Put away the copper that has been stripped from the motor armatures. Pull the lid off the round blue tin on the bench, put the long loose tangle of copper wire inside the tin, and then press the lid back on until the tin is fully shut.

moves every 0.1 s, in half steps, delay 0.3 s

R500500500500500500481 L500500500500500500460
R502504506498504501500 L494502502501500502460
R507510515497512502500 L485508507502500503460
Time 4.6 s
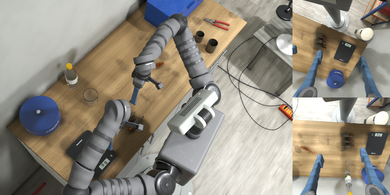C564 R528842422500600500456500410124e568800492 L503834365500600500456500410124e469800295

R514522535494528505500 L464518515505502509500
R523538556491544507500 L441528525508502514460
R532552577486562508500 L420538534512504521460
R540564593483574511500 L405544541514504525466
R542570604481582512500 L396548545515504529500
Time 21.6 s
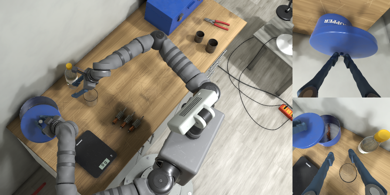C564 R448876438444583497494500600051e551830490 L407879397436565542445500416020e462841288

R504500502 L486524534
L492518519
hold
hold
hold
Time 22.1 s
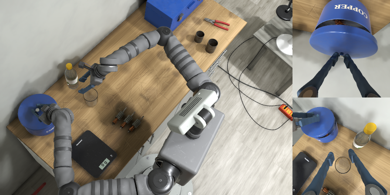C564 R455874442445584497494500600051e556828494 L400884412436564542445500416020e459844303

L500506500
L500512500
L500522500
L500528500
L500532500
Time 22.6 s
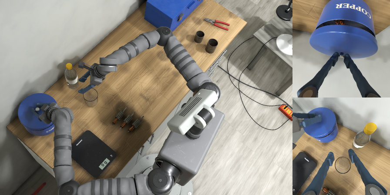C564 R455874442446584497494500600051e556828494 L400886414436564542445500417020e459845304

L500532500
L500530500
L500530500
L500524500
L500526500
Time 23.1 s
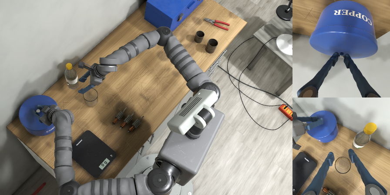C564 R455874442446584497494500600051e556828494 L400891414436564542445500417020e459848304

L500526500
hold
hold
L500514500
L500506500498498497517
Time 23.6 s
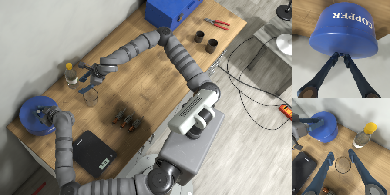C564 R455874442446584497494500600051e556828494 L400893414435563543445500417020e459849304

hold
L502504499
hold
hold
L502506503
L502504503500500500524
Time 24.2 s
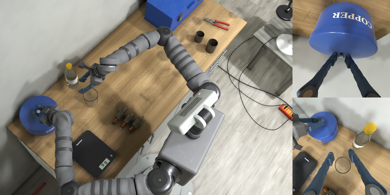C564 R455874442446584497494500600051e556828494 L400893413435564542446500416034e459849304

L501498502
L503488500
L508468491499500498500
L522448486
L542438473
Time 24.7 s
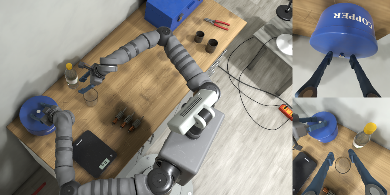C564 R455874442446584497494500600051e556828494 L400893414436564542445500416060e459849305

L558434460
L570436450
L572440449e510470444
L561452458
L545466470
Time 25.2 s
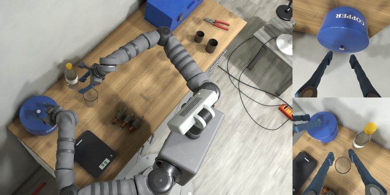C564 R455874442446584497494500600051e556828494 L407882409436564542445500416060e459843300

L525480483
hold
hold
hold
hold
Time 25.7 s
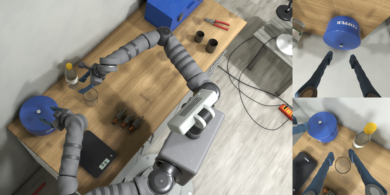C564 R455874442446584497494500600051e556828494 L418873402436564542445500416060e461838291

hold
hold
hold
hold
hold
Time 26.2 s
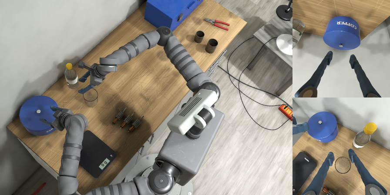C564 R455874442446584497494500600051e556828494 L418873401436564542445500416060e461838291

hold
hold
hold
hold
hold
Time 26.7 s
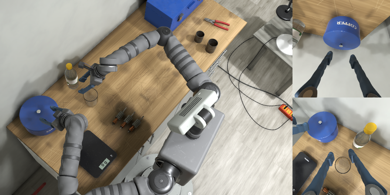C564 R455874442446584497494500600051e556828494 L418873401436564542445500416060e461838291

done
